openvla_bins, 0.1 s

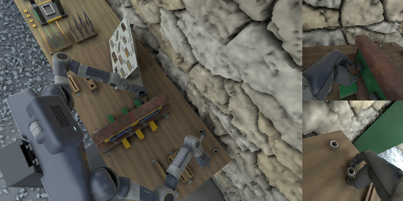R 301 357 1254, -6 40 92, 80 57 -19, 37, tips 15 21 124, 24 73 125, 6 73 125, -10 40 66, -21 39 59. L -40 0 1303, 35 83 44, -83 49 -27, 9, tips 15 -30 124, 15 -64 126, 6 -43 74, -10 -40 66, -21 -39 60. Base. Camera 1286, 7 -40 -91

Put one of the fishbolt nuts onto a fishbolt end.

128 128 128 128 128 128 80 128 132 128 128 124 128 128 124 128 128 128 128 128 128 128 128 128 128 128 128 128 26 128 128 128 128 128 128 128 128 128 128 128 128 128 128 128 128 128 128
